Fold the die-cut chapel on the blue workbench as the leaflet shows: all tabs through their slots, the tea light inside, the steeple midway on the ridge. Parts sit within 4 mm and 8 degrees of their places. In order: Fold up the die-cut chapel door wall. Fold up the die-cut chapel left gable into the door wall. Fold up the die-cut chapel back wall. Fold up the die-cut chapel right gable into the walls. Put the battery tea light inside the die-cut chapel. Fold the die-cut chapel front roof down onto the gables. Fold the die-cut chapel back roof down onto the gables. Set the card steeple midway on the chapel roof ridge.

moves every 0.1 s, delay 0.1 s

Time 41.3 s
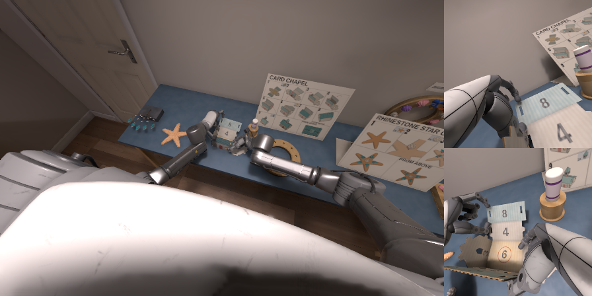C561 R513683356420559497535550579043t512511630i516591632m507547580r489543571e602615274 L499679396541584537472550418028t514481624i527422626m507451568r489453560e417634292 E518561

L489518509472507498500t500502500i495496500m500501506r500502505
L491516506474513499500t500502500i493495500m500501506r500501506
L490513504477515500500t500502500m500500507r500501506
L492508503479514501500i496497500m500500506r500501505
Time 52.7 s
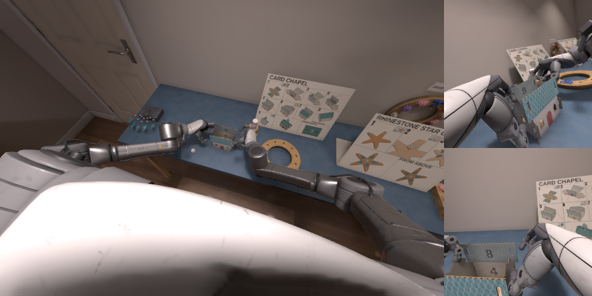C561 R522672365448572546547479586033t514518624i516585626m507547580r489543571e604617270 L486672363555584498437540433033t514484625i516416625m506453580r489457571e380607298 E518561

R530490487499500499500e528486491 L498495498
R541487481497498497500e539479487 L494488499
R548490474495496494500t500501500e544472485 L485480501499497500500
R551496469494494491500e545466484 L476477503498494499500i499499499
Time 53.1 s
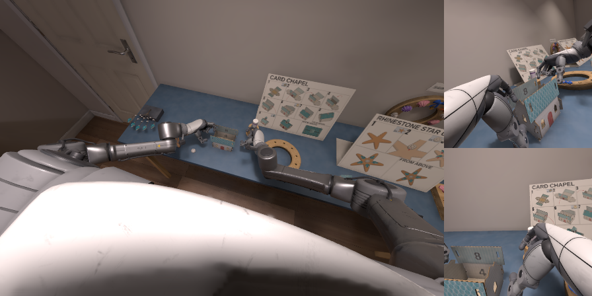C561 R536668358449575543545481587035t514516625i516585626m507547580r489543571e619608264 L484668363554584498437539433033t514484625i517416627m506453580r489457571e377603297 E518561

R552499466493494489500e542462484 L471480504497487498500
R552500466492494489500e539461483 L471484506495480496500
R552501465492493489500e535460482 L472487507495475494500
R553502466492493489500e532459481 L474489506495475494500
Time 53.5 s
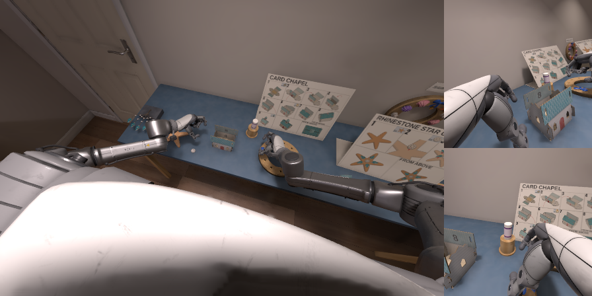C561 R558669344459586530534484593033t514517625i516585626m507547580r489543571e636592256 L472660367558582506456537418033t514484625i516415626m506453580r489457571e372606281 E518561

R554502466492493488500e527460481 L483494503497484497500
R553502466493493488500e524462480 L494498501499494499500
R552502466493493488500e521464478
R552502466494493487500e517467478
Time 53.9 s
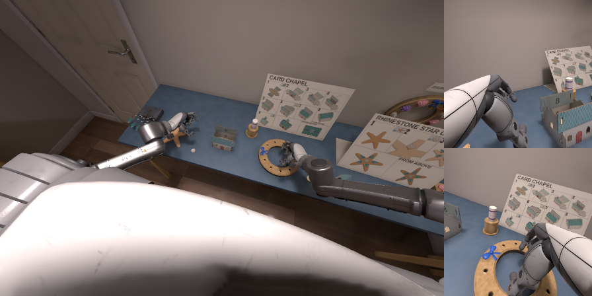C561 R581670329472594518522488597033t514517625i516585626m507547580r489543571e647576247 L465658369559579513474535410033t514484625i516415626m506453580r489457571e373611274 E518561

R551502465494493487500e514469478
R551502465494493487500e512470478
R552502465494494487500e510472478
R548502467495494488500e507477480
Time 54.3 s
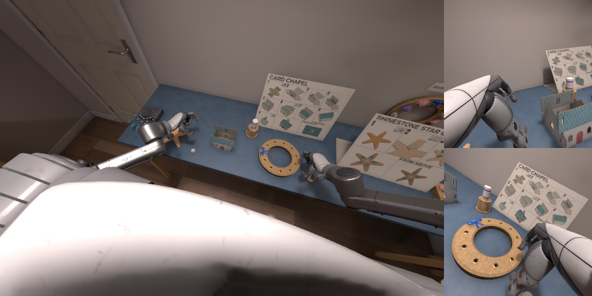C561 R604671314490599508511493599033t514517625i516585626m507547580r489543571e652563236 L466658369559579514474535410033t514484625i516415626m506453580r489457571e374611273 E518561

R529501479497496493500
R510500493
hold
hold
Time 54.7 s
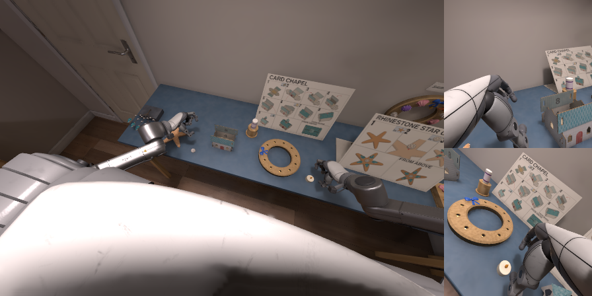C561 R615672306498600504506496600033t514517625i516585626m507547580r489543571e653560233 L466658369559579514474535410033t514484625i516415626m506453580r489457571e374611274 E518561

hold
hold
R499499499
R498498499
hold
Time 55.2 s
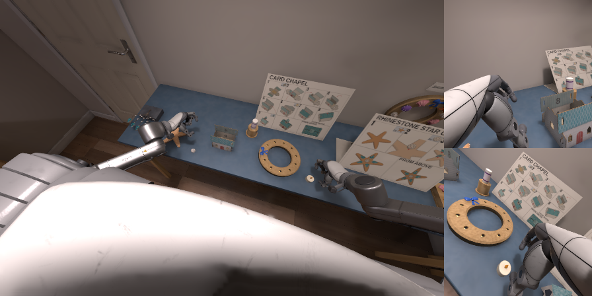C561 R615672306498600504506497600033t514517625i516585626m507547580r489543571e653560233 L466658369559579514474535410033t514484625i516415626m506453580r489457571e374611273 E518561

R499499500
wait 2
Rt500499500i500501501
Rt499495505i500507506
Rt497485509i500517509
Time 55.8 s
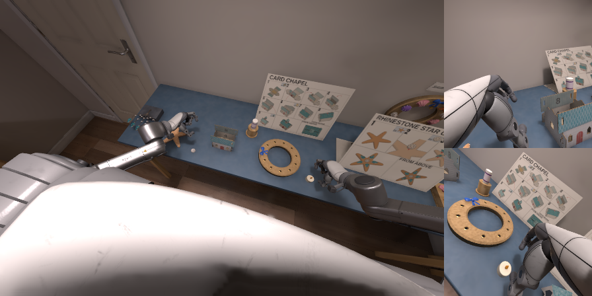C561 R615672307498600504506497600034t514516625i516586627m507547580r489543571e653560233 L466658369559579514474535410033t514484625i516415626m506453580r489457571e374611273 E518561

Rt496480508i500521507
Rt497480503i501517502
Ri501509499
Rt499494499
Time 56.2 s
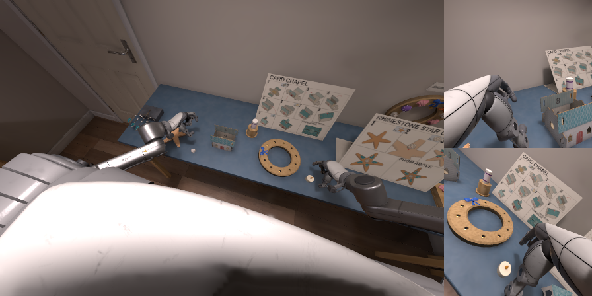C561 R615672307498600504506497600069t509493634i516611635m507547580r489543571e653560233 L466658369559579514474535410033t514484625i516415626m506453580r489457571e374611273 E518561

hold
hold
R500512500t501503500i500492501
R501525500500500499500t501507500i500488501
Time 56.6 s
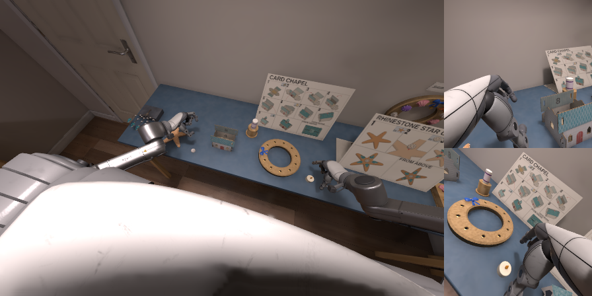C561 R615674307498600504506497600072t509491633i516610635m507547580r489543571e653561233 L466658369559579514474535410033t514484625i516415626m506453580r489457571e374611274 E518561

R500528500t502509501i500487501
R500525500t502510500i500490500e495520506
R500520499500500500500t502510500i500490500
R499514498t502511500i500489500
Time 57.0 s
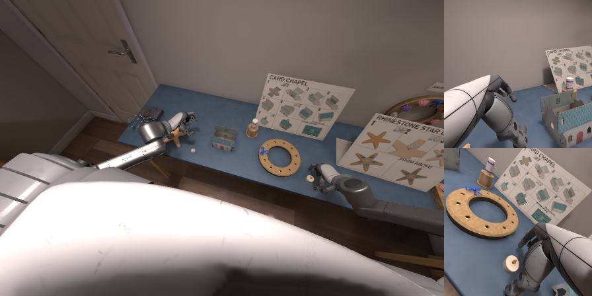C561 R615685307499600503506497600051t511504634i517594635m507547580r489543571e651571235 L466658369559579514474535410033t514484625i516415626m506453580r489457571e374611273 E518561

R500506499t502510500i500495500
Rt501505500i500495500
Rt501504500i500497500
R499499499t501504500
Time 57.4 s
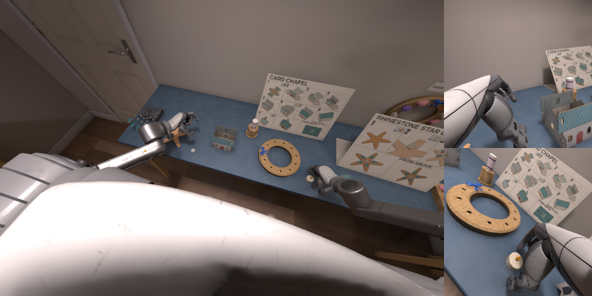C561 R615687307499600503506497600038t512512634i517586635m507547580r489543571e651572235 L466658369559579514474535410033t514484625i516415626m506453580r489457571e374611273 E518561

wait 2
Rt500499500i500498500
Rt500497500i499500500
Rt500501500i500497500
Rt501505500i500494500
Rt501509500i500490500
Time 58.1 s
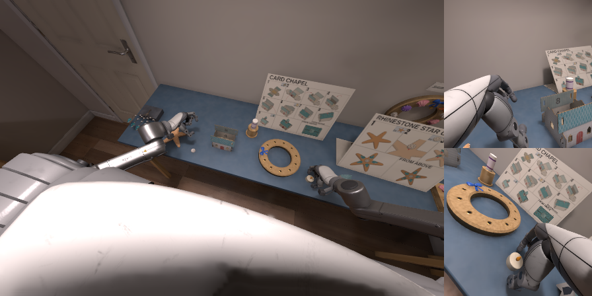C561 R615687307499600503506497600034t513515634i516584635m507547580r489543571e650572235 L466658369559579514474535410033t514484625i516415626m506453580r489457571e374611273 E518561

Rt502510500i500489500
Rt501509500i500489500
Rt501508501i500495500
Rt499498500
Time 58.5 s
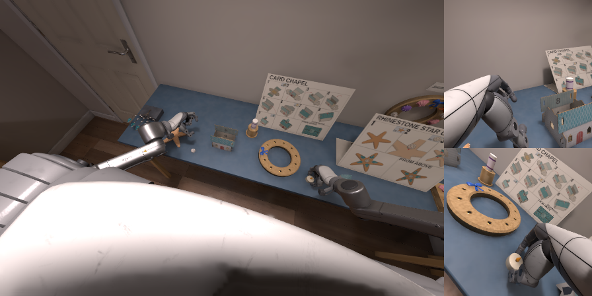C561 R615687307499600503506497600019t514525634i516572636m507547580r489543571e651572235 L466658369559579514474535410033t514484625i516415626m506453580r489457571e374611273 E518561

Rt500502499i501494498m500500499r500500499
Rt500506498i501490497m500500497r500500497
Rt500511498i501489497m500500496
Rt500511498i501491498r500500497
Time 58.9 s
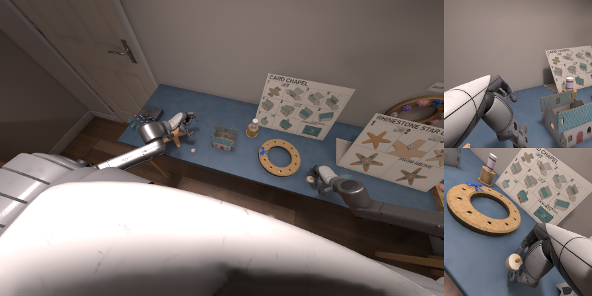C561 R615687307499600503506497600019t514524634i516570635m507547578r489543569e651572235 L466658369559579514474535410033t514484625i516415626m506453580r489457571e374611273 E518561

Rt501513498i502490498m500500497r500500497
Rt501512498m500500497r500500497
Rt500512497i501489497m500500497r500500497
Rt501511498m500500497r500501497
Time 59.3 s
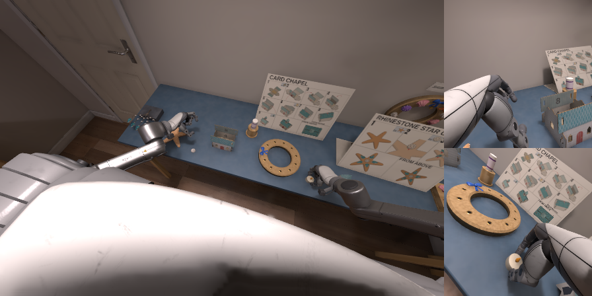C561 R615687307499600503506497600018t514525634i517571636m507547574r489544565e651572235 L466658369559579514474535410033t514484625i516415626m506453580r489457571e374611273 E518561

Rt501511498m500500497r500501497
R499490500t501511498m500500497r500501497
R498477500500499500500t501511498m500500497r500501498
R490468504500495500500t501511497m500501497
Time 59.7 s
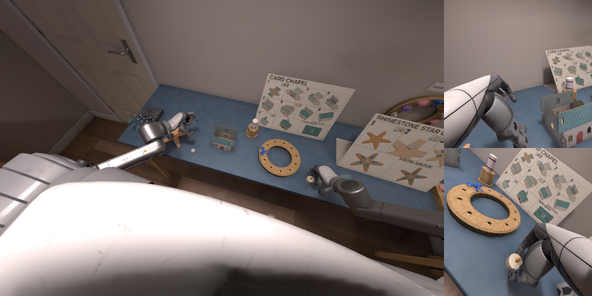C561 R615684307499600503506497600018t514525634i516570635m507547570r489545561e651569234 L465658369559579514474535410033t514484625i516415626m506453580r489457571e374611273 E518561

R479465509500490500500t501511497r500502499e503473514
R469464514500486500500t501511498m500501499
R463463518500483500500t501511498
R459463520499481500500t501511498
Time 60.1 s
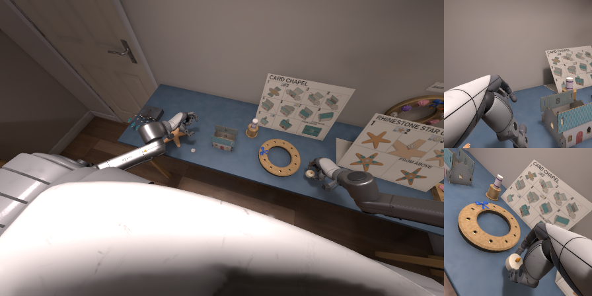C561 R605669312499600503489496599019t514525634i516570635m507548568r489547560e652558242 L466658369559579514474535410033t514484625i516415626m506453580r489457571e374611274 E518561

R458463519499480500500t501512498e493471536
R458464519500480500500t501512498e490470539
R458467520500480500500t501512498
R455475521499479500500t501511498
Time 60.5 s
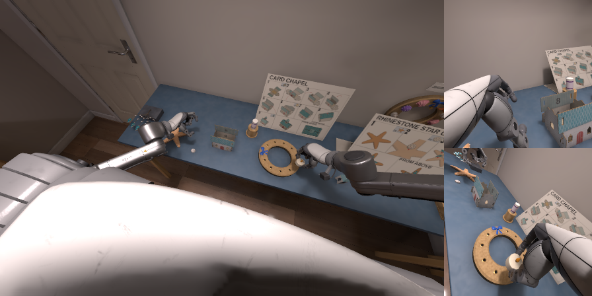C561 R587654321498600503460497592019t514525634i516570635m507548568r489547560e648545257 L466658369559579514474535410033t514484625i516415626m506453580r489457571e374611273 E518561

R452485522499478500500t501511498
R450493524500477500500t501511498
R449497525500476500500t501511498
R449499524500475500500t501512498
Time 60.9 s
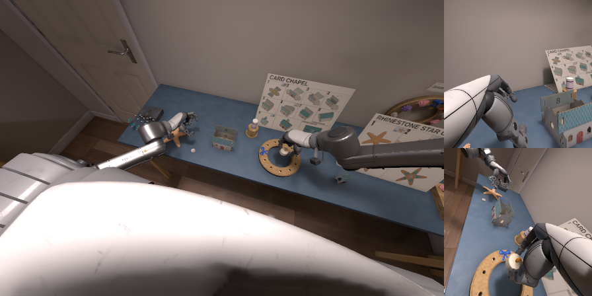C561 R566648331498600501432498573019t514525634i516570635m507548568r489547560e637541279 L466658369559579514474535410033t514484625i516415626m506453580r489457571e374611273 E518561

R448499524500475500500t500512498
R447499524500476500500t500512498
R448499524500476500500t500511497
R449502524500476501500t500511497e454514537
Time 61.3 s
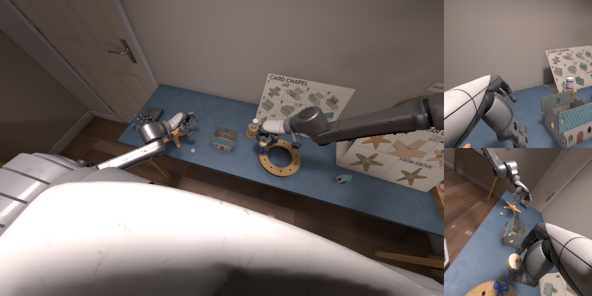C561 R543649342499600500410499543019t514525634i516570635m507548568r489547560e618542298 L466658368559579514474535410033t514484625i516415626m506453580r489457571e374611273 E518561

R449504524501476501500t500511497e452520533 L501499499
R450507523501476500500t500512498e447521530
R449507524501476500500t500512498e442524527
R449508524500476500500t500511498
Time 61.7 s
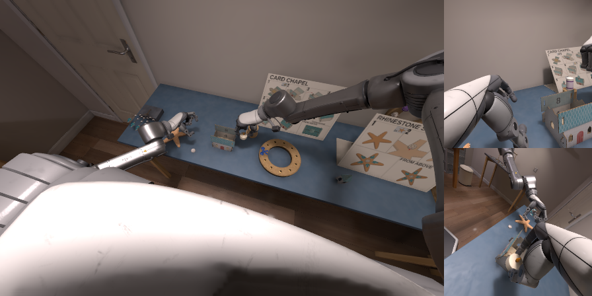C561 R521651353498600500400498507019t514525634i516570635m507548568r489547560e595550311 L466658368559579514474535410033t514484625i516415626m506453580r489457571e374611273 E518561

R450508523500476500500t500511498
R464504516501483500500t500512498
R486501505t500512498
Rt500512498
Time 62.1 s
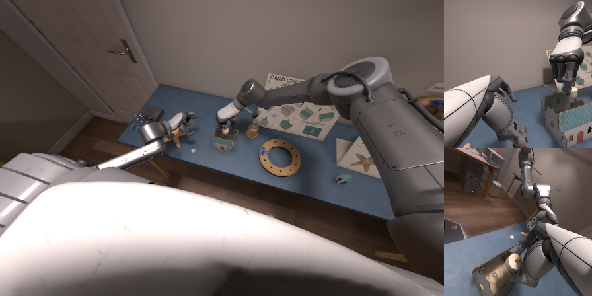C561 R503654361499600499403499478019t514525634i516570635m507548568r489547560e576559316 L466658368559579514474535410033t514484625i516415626m506453580r489457571e375611272 E518561

Rt500512497
Rt500512497
Rt500512497
Rt500511498
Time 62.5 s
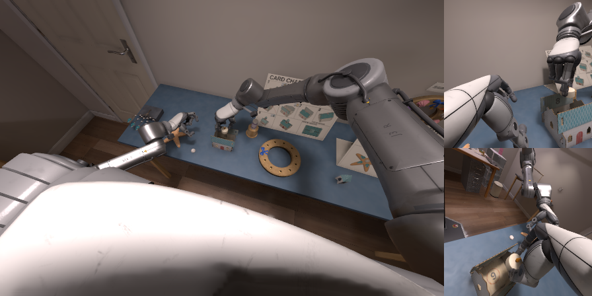C561 R503654362499600499402498478018t514525634i516570635m507548568r489547560e576559316 L466658368559579514474535410033t514484625i516415626m506453580r489457571e374611273 E518561

Rt500511498 Lt499503503i500495504
Rt500511498 Lt498511508i500486509
Rt500512498 Lt496520508i500479508
Rt500512498 Lt496520505i501484504
